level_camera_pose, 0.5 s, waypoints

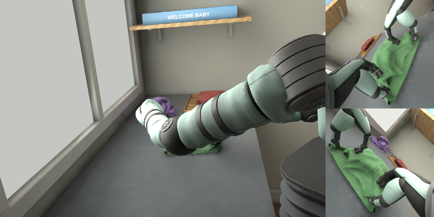R 133 477 974, -2 99 12, -15 -12 98, 37, tips 12 15 104, 18 64 105, 3 64 106. L -5 478 985, 6 99 11, -44 12 -89, 37, tips 13 -15 105, 18 -64 105, 3 -64 105. Base. Camera 1290, -3 32 95, 100 9 0
R533619494498599512485488598037t500500500i500500500m500500500 L499619496506599511456512411037t500500500i500500500m500500500 B500500500

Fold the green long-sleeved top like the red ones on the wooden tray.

R533621493498599512485488598037 L499621496506599511456512411037
